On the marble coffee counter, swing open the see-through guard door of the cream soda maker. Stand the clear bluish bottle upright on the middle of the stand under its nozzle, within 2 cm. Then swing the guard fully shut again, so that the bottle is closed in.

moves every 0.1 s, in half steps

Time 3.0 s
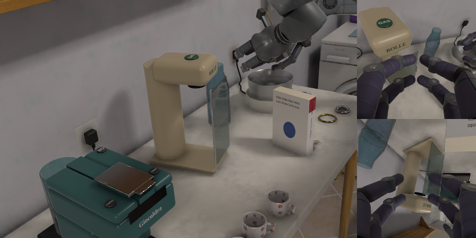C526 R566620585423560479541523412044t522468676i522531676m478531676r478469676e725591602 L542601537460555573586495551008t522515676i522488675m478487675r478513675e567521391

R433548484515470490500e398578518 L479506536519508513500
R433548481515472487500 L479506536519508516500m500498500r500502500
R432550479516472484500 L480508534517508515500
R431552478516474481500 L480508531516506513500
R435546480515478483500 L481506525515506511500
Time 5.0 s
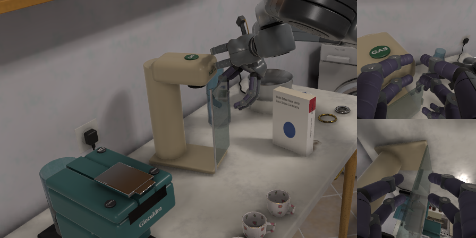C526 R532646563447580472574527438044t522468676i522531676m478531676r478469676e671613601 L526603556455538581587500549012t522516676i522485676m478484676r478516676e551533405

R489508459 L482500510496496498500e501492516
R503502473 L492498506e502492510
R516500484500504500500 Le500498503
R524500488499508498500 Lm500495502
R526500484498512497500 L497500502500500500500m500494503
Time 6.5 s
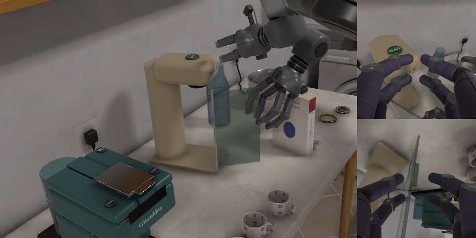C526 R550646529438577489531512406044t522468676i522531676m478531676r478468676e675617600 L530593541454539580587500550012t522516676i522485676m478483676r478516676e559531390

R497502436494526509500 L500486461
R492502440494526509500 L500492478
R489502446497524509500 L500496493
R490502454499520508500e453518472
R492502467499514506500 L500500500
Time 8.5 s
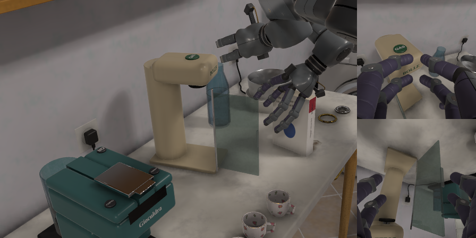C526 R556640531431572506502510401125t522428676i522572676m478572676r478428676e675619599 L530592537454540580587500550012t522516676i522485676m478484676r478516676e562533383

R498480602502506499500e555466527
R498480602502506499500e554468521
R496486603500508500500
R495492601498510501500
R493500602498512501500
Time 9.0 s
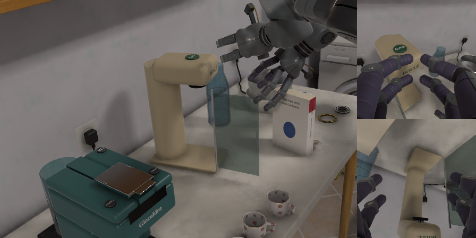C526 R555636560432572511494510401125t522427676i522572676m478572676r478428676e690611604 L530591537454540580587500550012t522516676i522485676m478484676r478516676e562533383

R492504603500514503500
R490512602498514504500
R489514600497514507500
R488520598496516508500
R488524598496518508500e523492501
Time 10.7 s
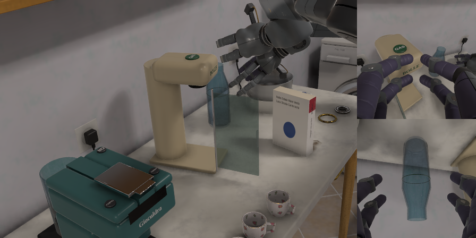C526 R548649613429565527464500407123t522429676i522571676m478571676r478429676e701610604 L530591537454540580587500550012t522516676i522485676m478484676r478516676e562533383

R491512504i500496500m500496500r500505500
R480522507501502502500t500502500i500495500m500495500r500506500
R472534509i500494500m500494500
R463544514t500501500r500506500
R457548515501500502500t500502500i500495500m500495500r500506500
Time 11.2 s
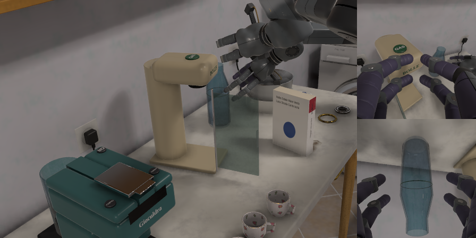C526 R542656615429565528463500407110t522434676i522564676m478564676r478437676e695614602 L530591537454540580587500550012t522516676i522485676m478484676r478516676e562533383

R454544518t500503500i500494500m500494500r500506500
R454536518t500503500r500506500e455516492
R455526516t500504500i500495500m500495500r500506500e455510492
R460520516501502502500t500504500i500494500m500494500r500506500e460510491
R471512511t500504500r500505500
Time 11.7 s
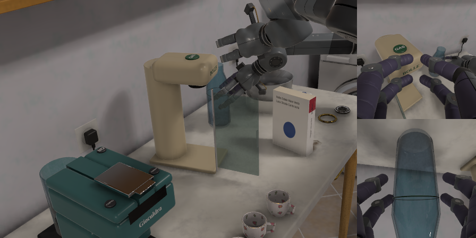C526 R529666620429564529463500407098t522439676i522557676m478557676r478446676e683619600 L530591537454540580587500550012t522516676i522485676m478484676r478516676e562533383

R483506507t500504500i500495500m500495500r500501500
R493502505t500504500i500495500m500495500
R497500500t500504500i500495500m500495500r500499500
R500500500t500504500i500495500m500495500
R498500501t500504500i500495500m500495500
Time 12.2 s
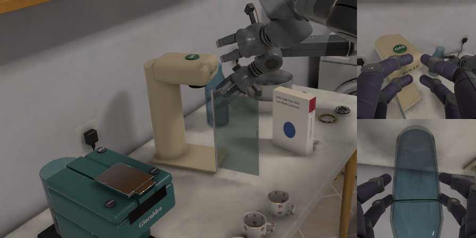C526 R527667621428563529462500407085t522445676i522550676m478550676r478447676e680620599 L530591537454540580587500550012t522516676i522485676m478484676r478516676e562533383

Rt500505500i500495500m500495500
Rt500505500i500495500m500495500
Rt500505500i500501500m500501500
Rt500503500i500496500m500496500r500506500
R500500500t500508499i500487498m500487498r500515499
Rt500514498i500477496m500477496r500522498
R500500500t500515498i500476496m500475496r500523498
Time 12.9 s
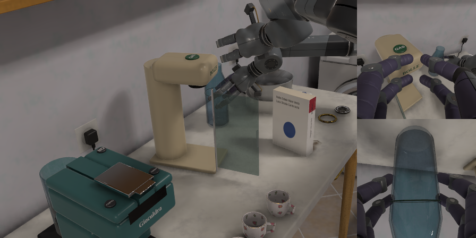C526 R526667621428564529462500407074t522451676i522544675m478545676r478447676e680620599 L530591537454540580587500550012t522516676i522485676m478484676r478516676e562533383

Rm500476496
Ri500478496m500477496
Rr500524497
R500498500
R500490500
R499478498
R500466493
R497462482500502500500
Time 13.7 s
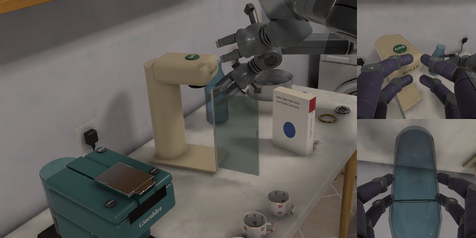C526 R526663621429564529462500407074t522451676i522544675m478545676r478447676e680619600 L530592537454540580587500550012t522516676i522485676m478484676r478516676e562533383

R494472463500506500500
R489486442499508498500
R483492419499510498500
R481492403499512498500
R490494395499510498500e464514484
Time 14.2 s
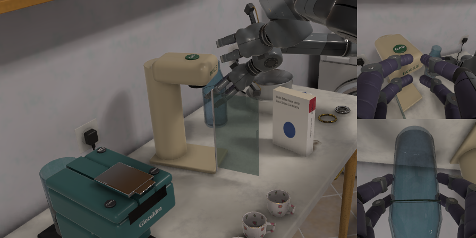C526 R523658603432564534455500411074t522451676i522544675m478545676r478447676e674622597 L530592537454540580587500550012t522516676i522485676m478484676r478516676e562533383

R499496393500502497500
R511498397500494497500
R524502398499486498500
R532502402500480500500
R537502403500476500500e525504504
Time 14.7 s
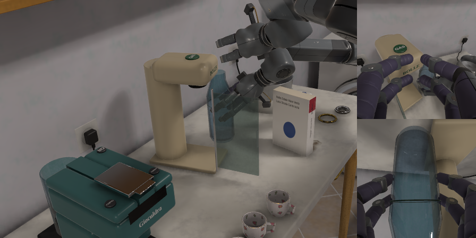C526 R527658574430565529462500408074t522451676i522544675m478545676r478447676e672625594 L530592537454540580587500550012t522516676i522485676m478484676r478516676e562533383

R541506405498472501500e533500509
R543506411498470501500e536498509
R541506423500472500500e532498507
R535506439500476500500e526496506
R525504458498484501500e518496505
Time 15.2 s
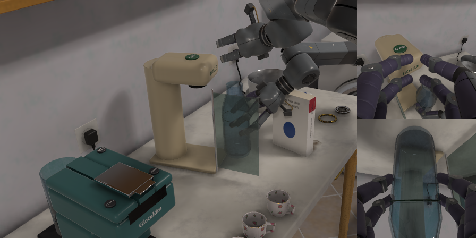C526 R538660551425565511486500401074t522451676i522544675m478545676r478447676e680625596 L530591537454540580587500550012t522516676i522485676m478484676r478516676e562533383

R514502475498490501500
R505502489500494500500
R500500497
hold
hold
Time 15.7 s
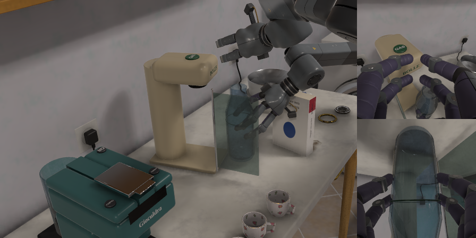C526 R540660547424565507491500400074t522451676i522544675m478545676r478447676e682625597 L530591537454540580587500550012t522516676i522485676m478484676r478516676e562533383

R492498503
R480498507
R464500508
R451500510
R446498513
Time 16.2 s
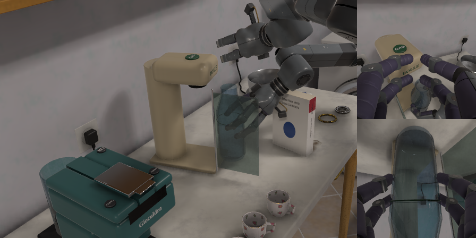C526 R531660550424565507491500400074t522451676i522544675m478545676r478447676e676626595 L530591537454540580587500550012t522516676i522485676m478484676r478516676e562533383

R448498512
R448498512
R448498512e459494490
R448498512
R449498514
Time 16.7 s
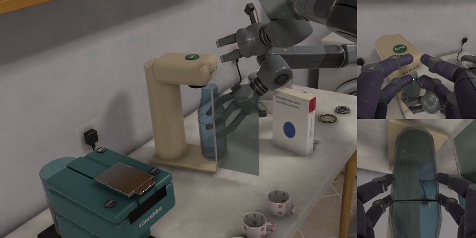C526 R517660553424565507491500400074t522451676i522544675m478545676r478447676e664626592 L530591537454540580587500550012t522516676i522485676m478484676r478516676e562532383

R450500513
R454498510
R470504506
R488510504
R498510501
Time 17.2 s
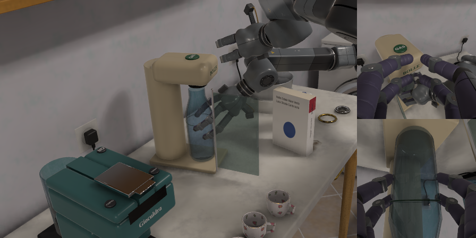C526 R507662555424565507491500400074t522451676i522544675m478545676r478447676e657626588 L530592537454540580587500550012t522516676i522485676m478484676r478516676e562533383

R501508502
hold
hold
hold
Rt500507500i500489499m500488499r500512500
R503502500t500501500i500499500m500499500r500500501
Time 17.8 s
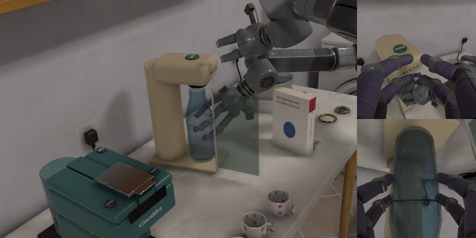C526 R507662555424564507491500400074t522451676i522545676m478545676r478447676e657626588 L530591537454540580587500550012t522516676i522485676m478484676r478516676e562533383

R504500499t500499500i500501500m500501500r500499500
R506500501t500498500i500503500m500503500r500498500
R509498499t500496500i500504500m500503500r500497500
R516492499t500492500i500511500m500510500r500492500
R532484497t500491500i500513500m500513500r500491500
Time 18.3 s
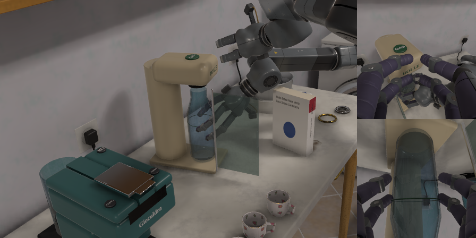C526 R510661555424564507491500400090t522444676i522553676m478553676r478441676e659626589 L530592537454540580587500550012t522516676i522485676m478484676r478516676e562533383

R547478494m500510500r500495500
R557476494500502500500r500500499e539490524
R560474492r500502500
R565472481500500497500
R570468471501500494500
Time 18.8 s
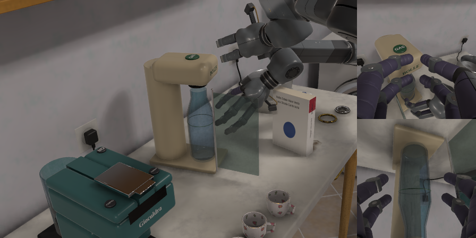C526 R527654552424565508490500401101t522439676i522560676m478560676r478439676e670624595 L530591537454540580587500550012t522516676i522485676m478484676r478516676e562533383

R577466461501498494500
R582462453501496494500e534482518
R584460449501494492500e527478518
R582462450501494492500e522482514
R579464452501496492500e520486511
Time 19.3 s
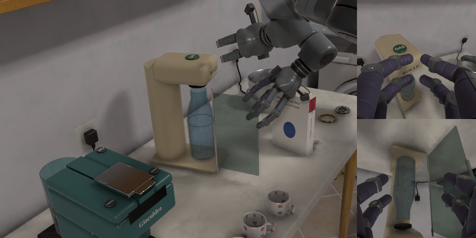C526 R550644539428569506494502400101t522439676i522560676m478560676r478439676e679620599 L530591537454540580587500550012t522516676i522485676m478484676r478516676e562533383

R575466453500496493500e513486508
R555472452500496493500
R533480453
R506486445500498497500
R483494441
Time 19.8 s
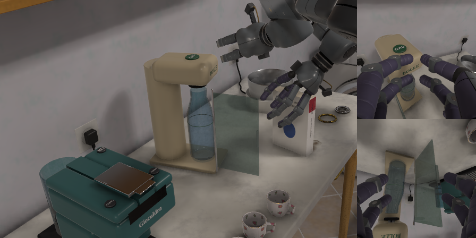C526 R560638525430571504496502400101t522439676i522560676m478560676r478439676e676620599 L530591537454540580587500550012t522516676i522485676m478484676r478516676e562533383

R469498448
R464500462
R459500487
R456498514
R455498529
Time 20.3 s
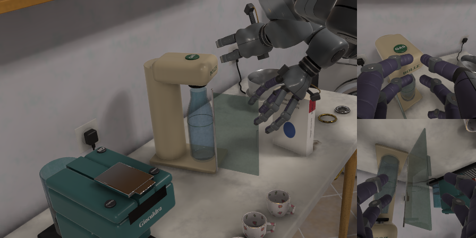C526 R548638520431572504496503400102t522439676i522560676m478560676r478439676e663623593 L530591537454540580587500550012t522516676i522485676m478484676r478516676e562533383

R458500534e493488505
R477500533
R499500537
R519500548
R531500559
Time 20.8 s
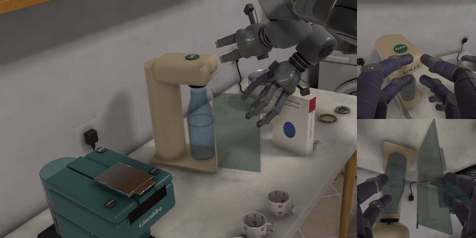C526 R546638532431572504497503400102t522439676i522561676m478560676r478439676e667620596 L530592536454540580587500550012t522516676i522485676m478484676r478516676e562533383

R531500566498502501500
R525502571497506500500
R514502573496510501500
R501504572496512501500
R490504570494512499500
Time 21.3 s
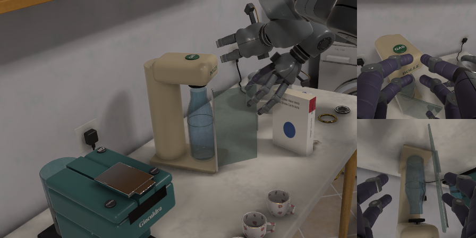C526 R550639552431572507489499401102t522439676i522561676m478561676r478439676e683617601 L530591537454540580587500550012t522516676i522485676m478484676r478516676e562533383

R481504571493514500500
R471504567494514502500e502492503
R463502560494514502500
R463502545496512501500
R467502530496508501500
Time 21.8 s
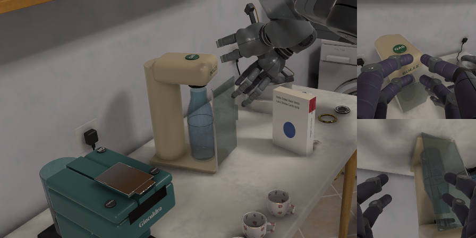C526 R542640568432572511477493403102t522439676i522561676m478561676r478439676e683616601 L530592537454540580587500550012t522516676i522485676m478484676r478516676e562533383

R478500518498506501500
R487500509
R495500503
hold
R506496498
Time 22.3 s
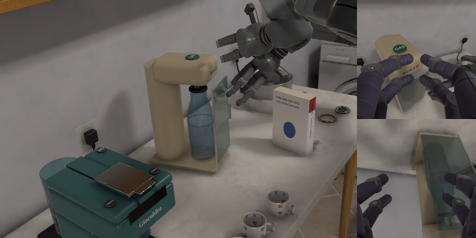C526 R539640570431572512475492403102t522439676i522561676m478561676r478439676e680616601 L530591537454540580587500550012t522516676i522485676m478484676r478516676e562533383

R515492497
R527486493500502500500
R539480490
R551474486
R560470485500502500500
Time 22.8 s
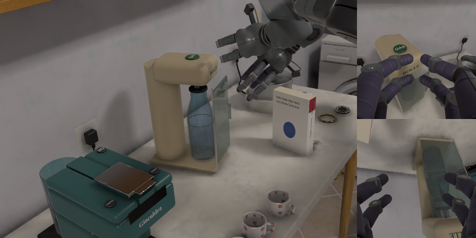C526 R549634567431572513474492404102t522439676i522561676m478561676r478439676e687614603 L530591537454540580587500550012t522516676i522485676m478484676r478516676e562533383

R556472486
R544478489
R529486492499500498500
R517492496
R507496500
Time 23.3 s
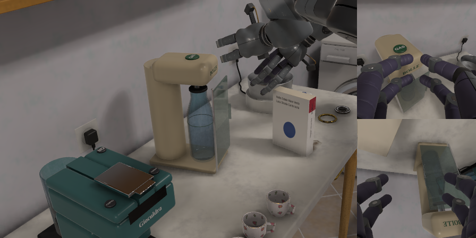C526 R559630565432572513473492404102t522439676i522561676m478561676r478439676e695610604 L530591537454540580587500550012t522516676i522485676m478484676r478516676e562533383

hold
hold
hold
hold
hold
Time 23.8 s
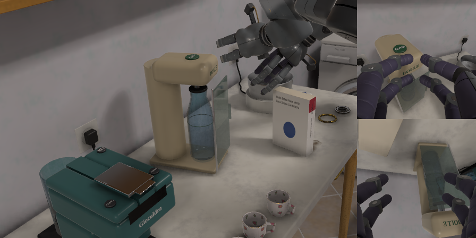C526 R559630565432572513474492404102t522439676i522561676m478561676r478439676e695610604 L530591537454540580587500550012t522516676i522485676m478484676r478516676e562533383

hold
hold
hold
hold
hold
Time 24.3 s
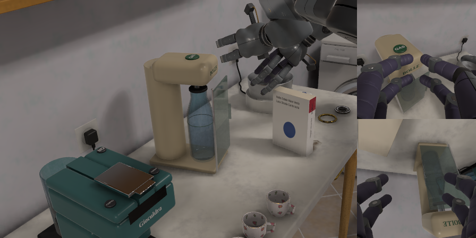C526 R559630565432572513474492404102t522439676i522561676m478561676r478439676e695610604 L530591537454540580587500550012t522516676i522485676m478484676r478516676e562533383

done
